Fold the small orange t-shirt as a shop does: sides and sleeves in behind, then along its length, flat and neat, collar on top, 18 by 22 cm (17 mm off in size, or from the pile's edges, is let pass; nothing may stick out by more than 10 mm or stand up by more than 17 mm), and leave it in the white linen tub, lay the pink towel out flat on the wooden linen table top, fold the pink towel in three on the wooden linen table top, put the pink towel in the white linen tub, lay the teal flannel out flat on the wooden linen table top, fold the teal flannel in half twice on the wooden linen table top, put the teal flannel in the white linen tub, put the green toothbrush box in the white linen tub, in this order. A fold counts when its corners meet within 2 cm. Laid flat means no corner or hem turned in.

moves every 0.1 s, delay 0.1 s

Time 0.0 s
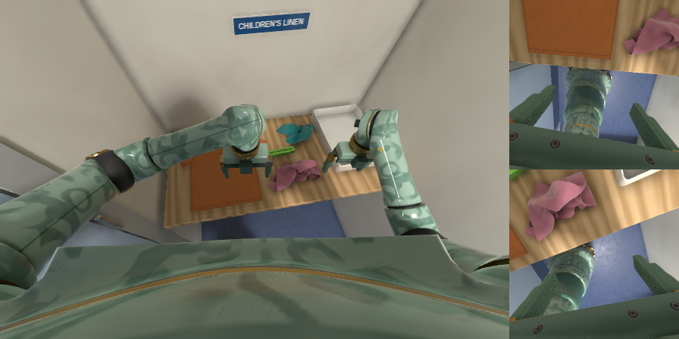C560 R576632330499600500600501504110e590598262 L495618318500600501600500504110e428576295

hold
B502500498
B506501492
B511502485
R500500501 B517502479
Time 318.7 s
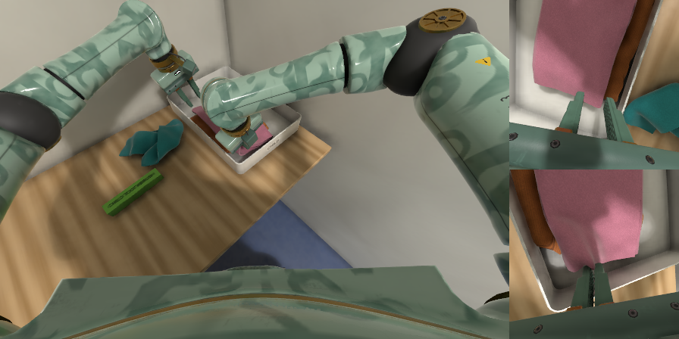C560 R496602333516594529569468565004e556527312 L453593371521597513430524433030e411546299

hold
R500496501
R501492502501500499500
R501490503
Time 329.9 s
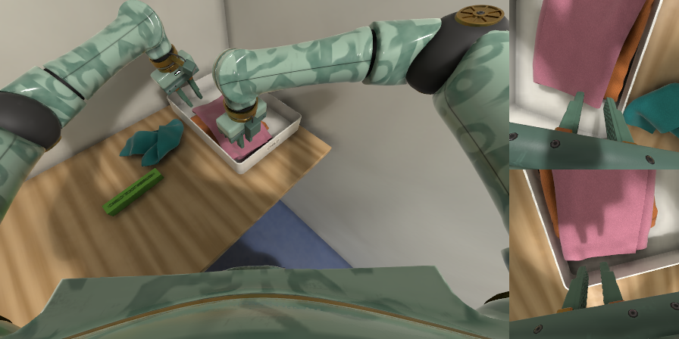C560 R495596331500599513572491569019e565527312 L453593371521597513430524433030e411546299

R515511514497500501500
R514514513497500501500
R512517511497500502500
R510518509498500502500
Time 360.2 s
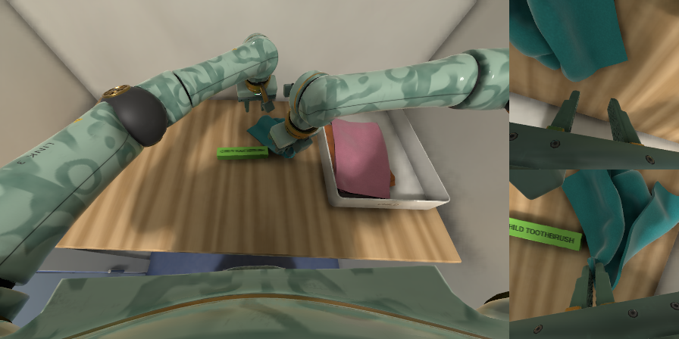C560 R520599326488597522588501547006e597530304 L502603374496595531401500487042e454547304

L509503502
hold
hold
hold
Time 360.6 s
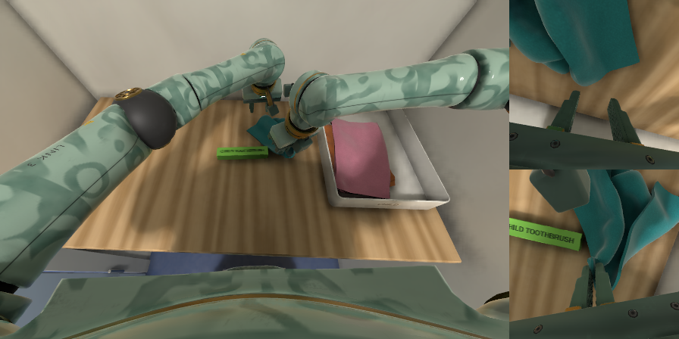C560 R520599326488597522588501547006e597530304 L505604375496594534401500489042e458547303

hold
hold
L499499499
hold
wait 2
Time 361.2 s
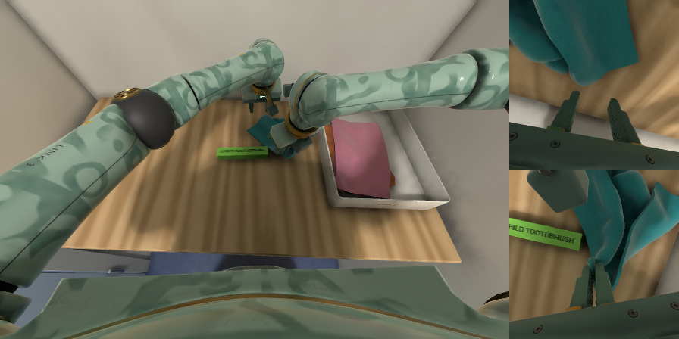C560 R520599326488597522588501547006e597530304 L504604375496594534401500489042e457548303

L499501497499501500500
L499501494497501499500
L498502491496500499500
L497503489494500500500
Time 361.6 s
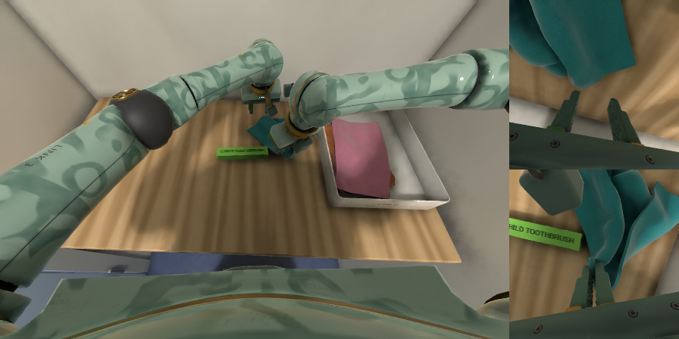C560 R520599326488597522588501547006e597530304 L504605373497595531401500490042e456548304

L497504486493501500500
L498504484492501499500
L497505483492501499500
L496504483492501499500
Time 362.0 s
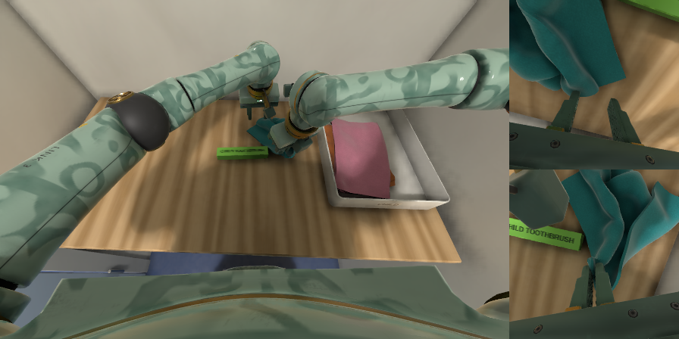C560 R520599326487597522588501547006e597530304 L503607367498598521400500491042e454549304

L497503485492501500500
L498503488493501500500
L498503490495501500500
L498502492496501499500
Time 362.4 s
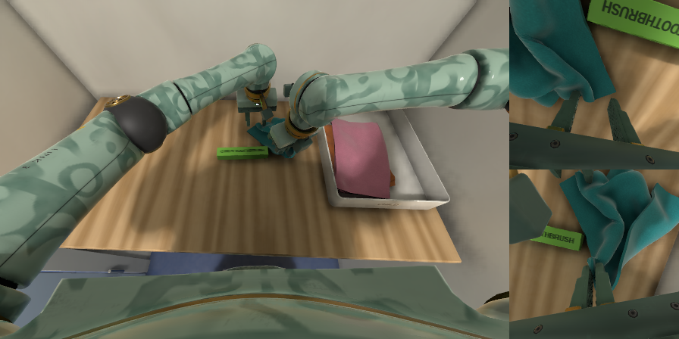C560 R520599326487597522588501547006e597530304 L502609362499599511400500492042e452551304

hold
L500500498
hold
hold
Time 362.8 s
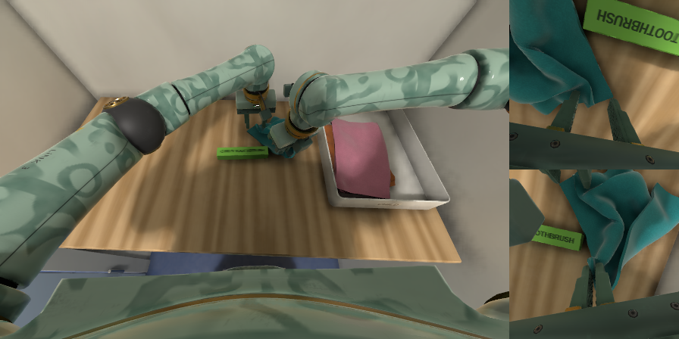C560 R520599326488597522588501547006e597530304 L502609360500600508400500493042e451551303

L500497500
L501494501
L501492502e502492502
L501492501
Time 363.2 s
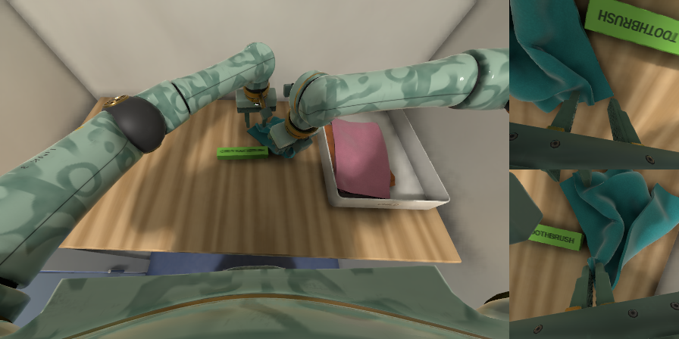C560 R520599326488597522588501547006e597530304 L502608360500600508400501493042e451551304

L500491501
L500493501
L498496500
L496498499
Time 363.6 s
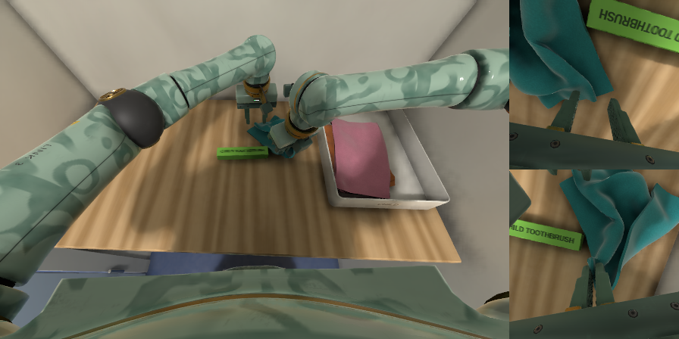C560 R520599326488597522588501547006e597530304 L502605361500600509400500493042e452548304

L492500498
L489501497
L487502497
L488502497
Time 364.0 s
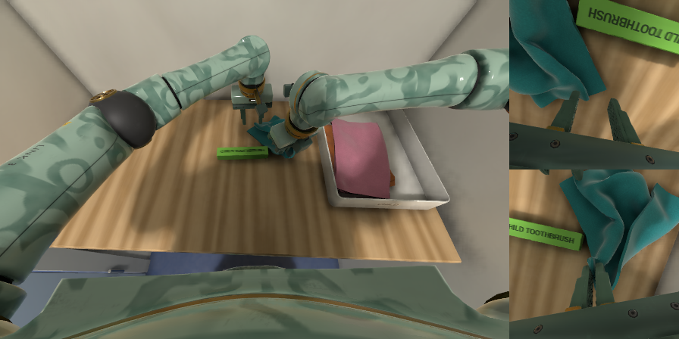C560 R520599326487597522588501547006e597530304 L498605360500600509400500493042e448549305

L489502497
L491502497
hold
hold
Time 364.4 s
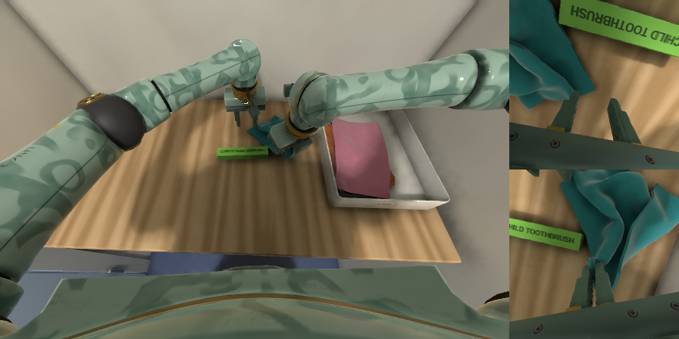C560 R520599326487597522588501547006e597530304 L494606359500600509400501493042e442550304

hold
L499501500
L499504500
L499507500
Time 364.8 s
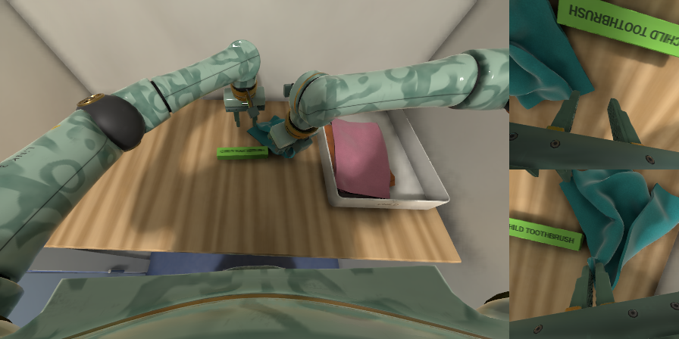C560 R520599326488597522588501547006e597530304 L494607359500600509400500493042e442551304

L500508499
L500509499
L500509499500500501494
L500507500
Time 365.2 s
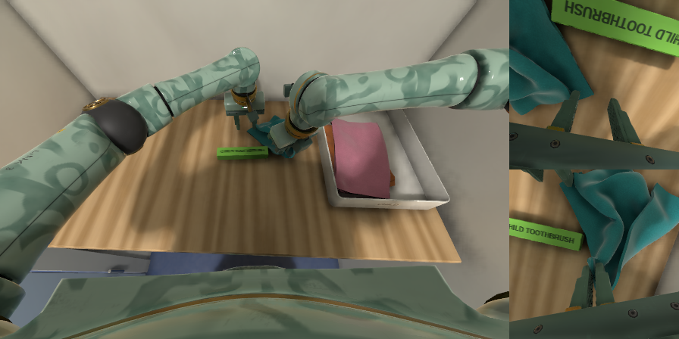C560 R520599326488597522588501547006e597530304 L493611359500600508400500493042e442552304

L500505500
L502502499
L504500499
L506500499
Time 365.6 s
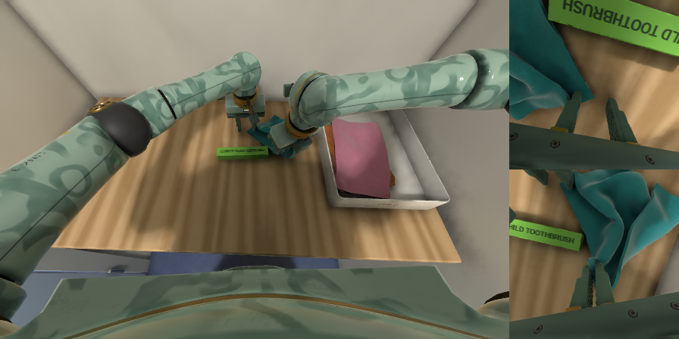C560 R520599326488597522588501547006e597530304 L494612359499600508400500493036e444553303

L507500499
L509500499
L510499499
L509499499
